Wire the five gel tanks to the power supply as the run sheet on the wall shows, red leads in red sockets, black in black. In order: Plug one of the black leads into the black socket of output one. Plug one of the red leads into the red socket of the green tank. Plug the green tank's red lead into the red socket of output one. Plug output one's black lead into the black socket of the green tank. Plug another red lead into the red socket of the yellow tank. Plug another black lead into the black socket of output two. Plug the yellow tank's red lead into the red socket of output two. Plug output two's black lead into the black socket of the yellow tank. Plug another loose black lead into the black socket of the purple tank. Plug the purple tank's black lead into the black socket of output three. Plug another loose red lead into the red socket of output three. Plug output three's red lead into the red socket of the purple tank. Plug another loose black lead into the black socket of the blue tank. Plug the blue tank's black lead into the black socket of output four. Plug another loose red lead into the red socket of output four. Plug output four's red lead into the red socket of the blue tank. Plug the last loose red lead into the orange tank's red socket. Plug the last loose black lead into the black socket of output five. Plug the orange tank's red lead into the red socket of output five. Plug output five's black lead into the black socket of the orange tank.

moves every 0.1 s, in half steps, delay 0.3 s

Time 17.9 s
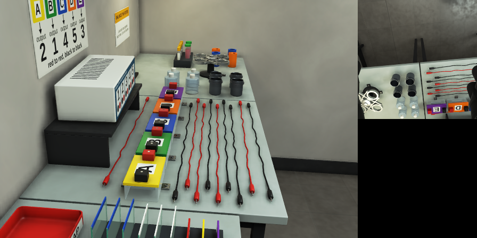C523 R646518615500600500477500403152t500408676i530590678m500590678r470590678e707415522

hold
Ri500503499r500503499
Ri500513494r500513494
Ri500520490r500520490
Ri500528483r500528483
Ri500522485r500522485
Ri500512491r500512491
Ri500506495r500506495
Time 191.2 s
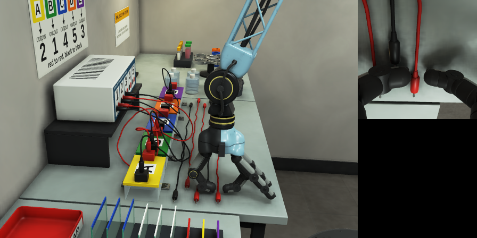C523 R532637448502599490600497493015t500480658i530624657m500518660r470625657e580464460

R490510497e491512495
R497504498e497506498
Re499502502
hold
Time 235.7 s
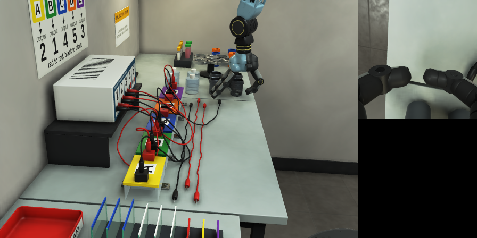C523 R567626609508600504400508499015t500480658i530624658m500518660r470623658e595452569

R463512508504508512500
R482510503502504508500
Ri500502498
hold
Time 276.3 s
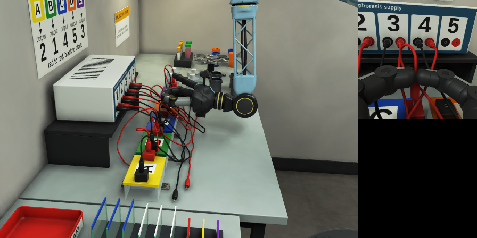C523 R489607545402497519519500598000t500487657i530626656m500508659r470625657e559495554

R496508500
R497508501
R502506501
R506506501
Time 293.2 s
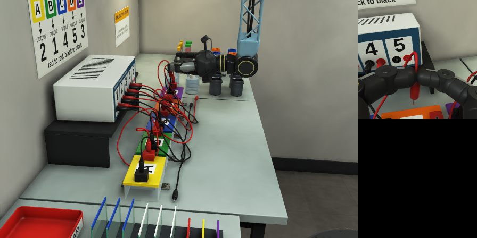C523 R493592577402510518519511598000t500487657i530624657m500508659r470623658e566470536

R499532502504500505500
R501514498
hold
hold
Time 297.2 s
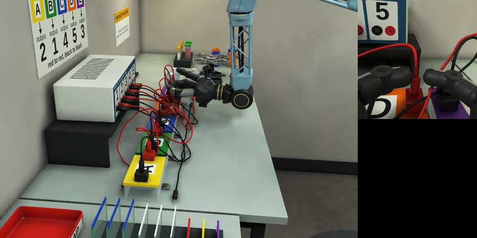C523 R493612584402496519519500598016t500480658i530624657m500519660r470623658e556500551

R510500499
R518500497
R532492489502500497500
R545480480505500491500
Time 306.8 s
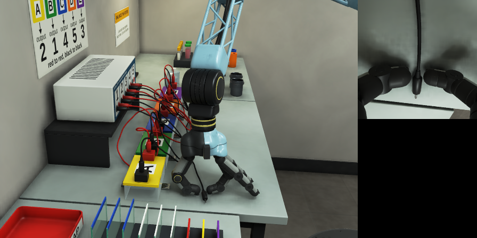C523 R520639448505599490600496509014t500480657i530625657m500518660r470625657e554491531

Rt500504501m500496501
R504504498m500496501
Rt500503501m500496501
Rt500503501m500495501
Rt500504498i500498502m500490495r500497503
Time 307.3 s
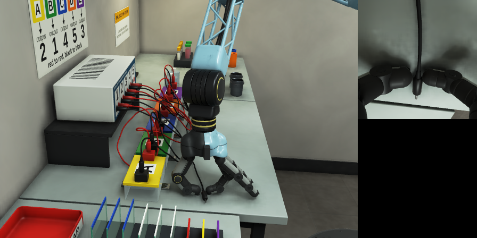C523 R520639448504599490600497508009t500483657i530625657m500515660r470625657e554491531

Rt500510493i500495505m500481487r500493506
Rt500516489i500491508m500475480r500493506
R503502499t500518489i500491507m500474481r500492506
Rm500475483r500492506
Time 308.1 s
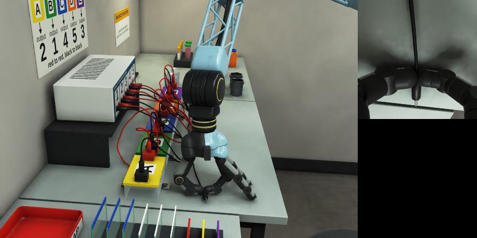C523 R521639448505599490600496508000t500487656i530620661m500509658r470615665e554491531

Ri500497504
R500500500500500500500i500496505r500501500
Ri500498502
hold
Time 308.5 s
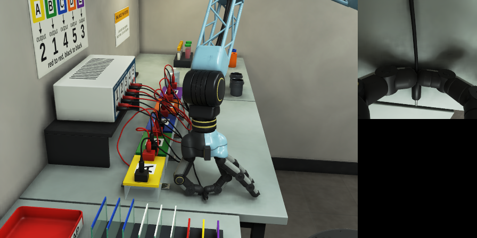C523 R521639448504599490600496508000t500488656i530626655m500509658r470625656e554491531

hold
hold
R499480506500502500500
R497454517497506501500
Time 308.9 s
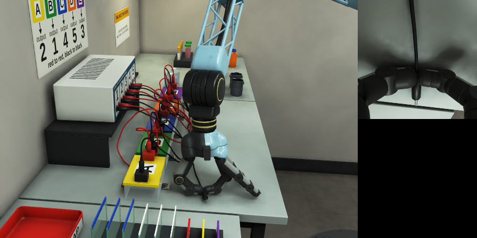C523 R521639448504599490600496508000t500487656i530621660m500508658r470627655e554491531

R493424535497512501500
R488406554497518501500e543438561
R485402568498522499500
R480408584501528498500
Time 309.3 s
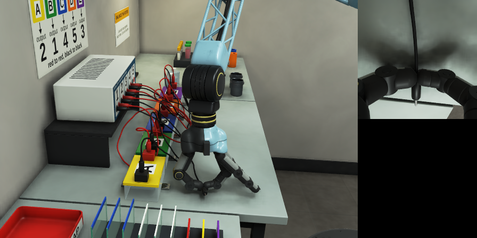C523 R520635449504599489600497506000t500487656i530619662m500508658r470626656e556487533

R474418594504532498500
R472430600502534497500
R468442607499538495500
R464450614498540492500
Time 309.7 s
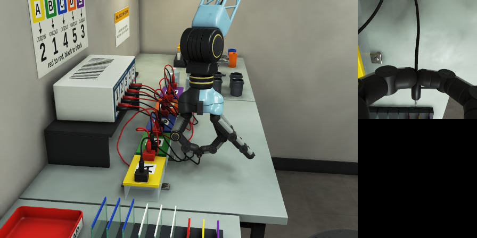C523 R517615463502599488599497490000t500487656i530619662m500508658r470626656e567473546

R462458617495542490500
R464464618490542489500
R464470621486544489500
R463476623481546489500
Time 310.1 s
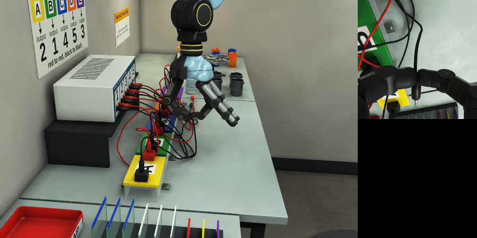C523 R510601486502599488593493463000t500487656i530619662m500508658r470626656e578464558

R463482623477546488500e537542593
R464486625476546490500e540548592
R467490625473548491500
R466492622472548492500
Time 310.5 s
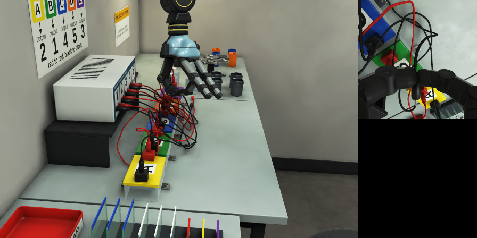C523 R501594515504596474571478433000t500487656i530619662m500508658r470626656e588469580

R461498622473548491500
R461506619474546489500
R454522610473546486500
R452536599475544483500
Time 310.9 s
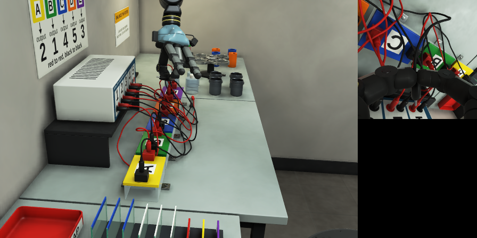C523 R494591538499590457545462420000t500487656i530619662m500508658r470626656e595478594

R453554565482534484500
R457562528489522487500
R469556500495512492500
R481542489499506497500
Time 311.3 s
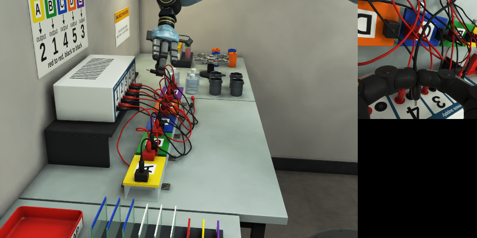C523 R484595562491580441512442419000t500487656i530619662m500508658r470626656e597494605

R492522490500504500500
hold
hold
hold
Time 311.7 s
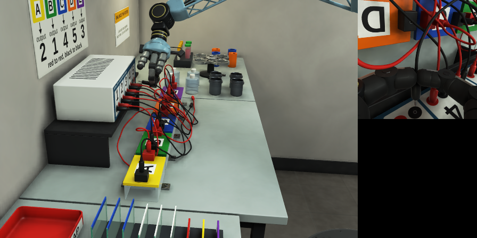C523 R477606565490577437498437422000t500487656i530619662m500508658r470626656e591506604

hold
hold
R497496501
R495494501
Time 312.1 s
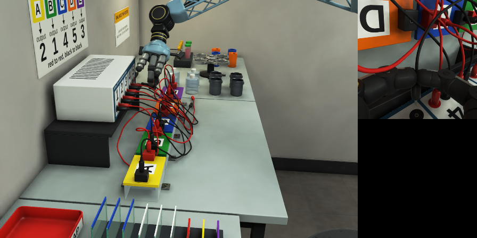C523 R477607564489577438498437422000t500487656i530619662m500508658r470626656e591507604

R492492502
R491492504
R491492504
R490496501
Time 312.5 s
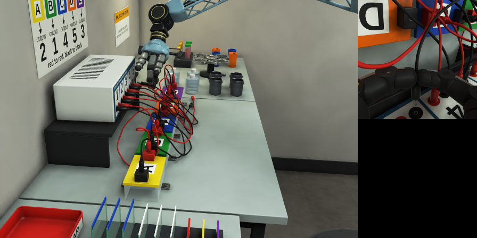C523 R476606565489578438498437422000t500487656i530619662m500508658r470626656e590506603

R490502497
R491504495
R492504498
R492502498
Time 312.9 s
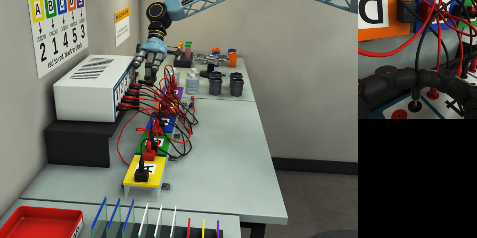C523 R474605565490577438498437422000t500487656i530619662m500508658r470626656e589507602

R492502498
R496498500
R498494503
R499490506
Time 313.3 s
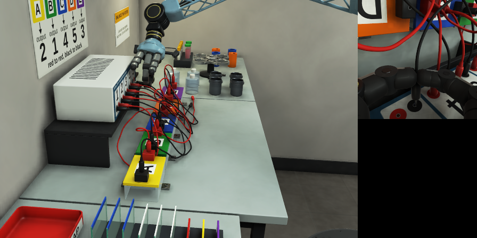C523 R472606564490577438498437422000t500487656i530619662m500508658r470626656e587508601

R499488506
R499486509
R499486509
R496488507
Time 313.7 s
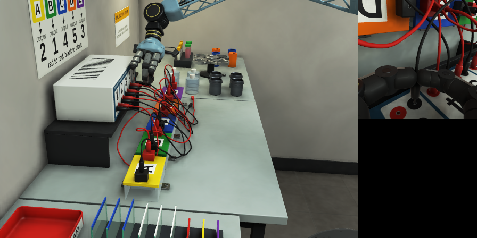C523 R472605565490577438498437422000t500487657i530619662m500508659r470626656e587508601

R494490506i500506495
R490492505
R486496503
R485496502
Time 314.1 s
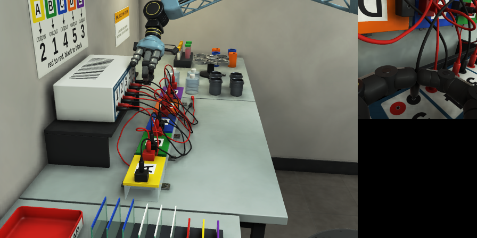C523 R472603566490578438497437422000t500487657i530619662m500508659r470626656e587508601

R484496504
R484496504
hold
R491494504
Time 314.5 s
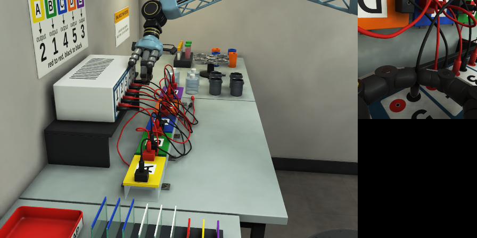C523 R470603566491577437497437422000t500487657i530624658m500508659r470626656e585509600

hold
hold
R493496503t500498501m500505501r500499501
R496496502t500494501m500509501
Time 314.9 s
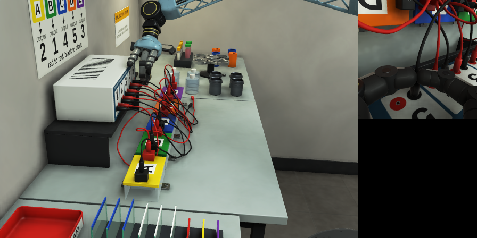C523 R470604566490577437497437422000t500487657i530624658m500508659r470626656e584510599

R497496501t500491502m500513501
R498498499t500490501
R500502500m500504500
R502502501t500497500m500499500
R503498502t500501500
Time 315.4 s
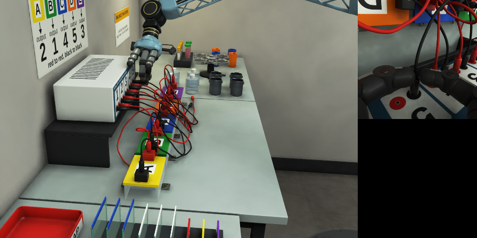C523 R470603566490577438498437422008t500484657i530624658m500515660r470625656e585509599

R501496503
R501492505t500502500
R504486509
R511472516501502498500
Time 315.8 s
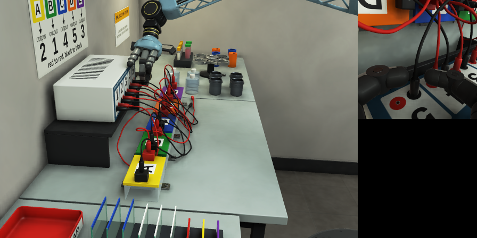C523 R470603566489578438498437422018t500477658i530624658m500519660r470625657e585509600

R523460523503504495500
R541444537507512488500
R556432550511520481500e552418510
R565434558518530478500e559406507
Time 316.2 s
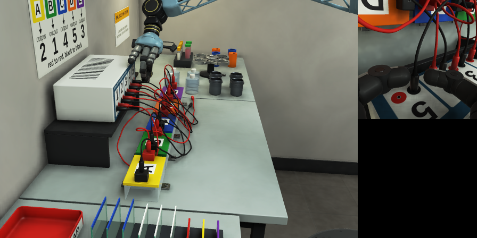C523 R471600568489578438497437422016t500479658i530624658m500518660r470625657e587507600

R569446560523536474500e554400493
R573456561527540472500
R578464564529542471500
R584472565529540471500
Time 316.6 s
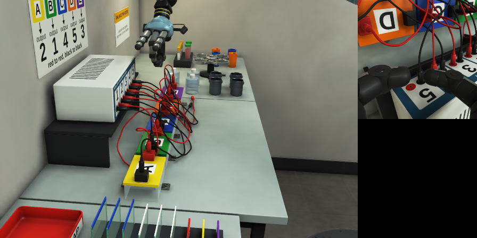C523 R482587579490584447478446419016t500479658i530624658m500518660r470625657e597490602

R591482567527536472500
R595492567524536475500
R602498567523538477500
R608508565522542478500
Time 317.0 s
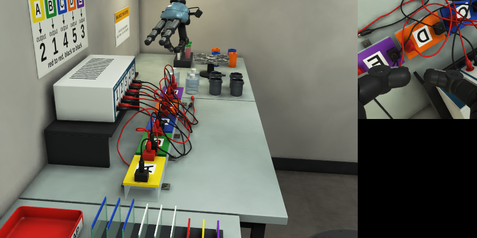C523 R501579594497595470441474424016t500479658i530624658m500518660r470625657e608463593

R609522564523548481500
R605544561524552484500
R596564554523554486500
R576586541519546488500
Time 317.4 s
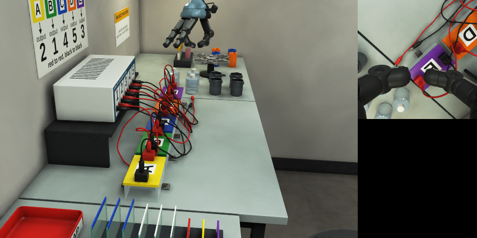C523 R521580607504599484420494440016t500479658i530624658m500518660r470625657e614453588

R552600529517536491500
R531600519513522494500e462536512
R514590508508510498500
R503570502505504499500
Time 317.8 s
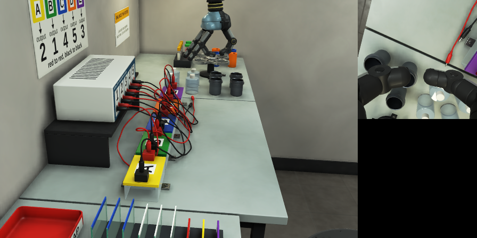C523 R543595620512599497403511479016t500479658i530624658m500518660r470625657e612451584

R499550497503502499500
R498526496
hold
hold
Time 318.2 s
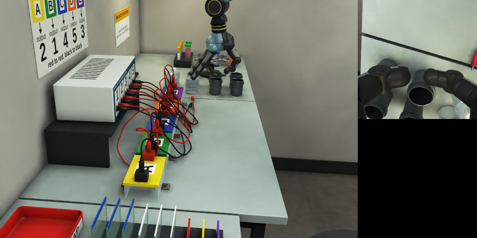C523 R547612622514599501402514488016t500479658i530624658m500518660r470625657e607457587

hold
R500500500
hold
R498512499500502500500
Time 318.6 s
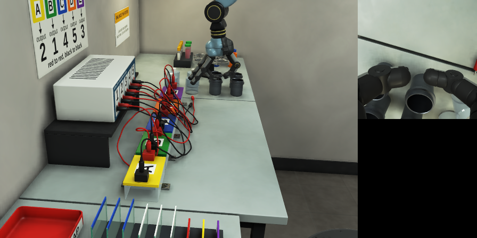C523 R547615622514599502402514488016t500479658i530624658m500518660r470625657e605459587

R495528497500506500500
R492548498500508500500
R492560498500508500500
R493564496500506500500
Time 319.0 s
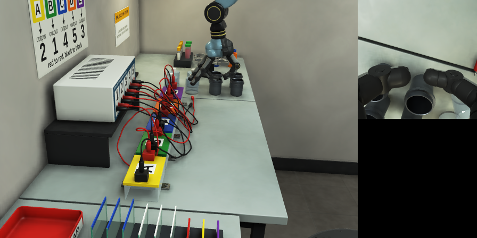C523 R546617622514599501402514489016t500479658i530624658m500518660r470625657e605459587

R497558498500504500500
R497544501
R498532499
R504516498
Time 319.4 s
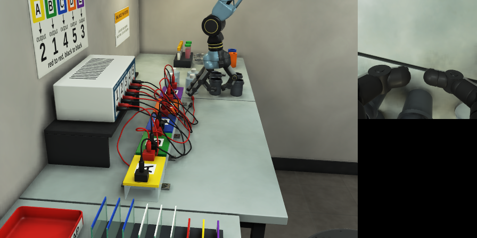C523 R545629621514599500401514495016t500479658i530624658m500518660r470625657e599468590

R513506498
R525500497
R536500494
R544498489
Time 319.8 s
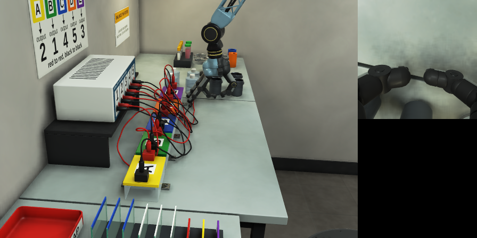C523 R546635621514599500401514495016t500479658i530624658m500518660r470625657e597472591

R545500487
R544500485
R544500485
R544500485
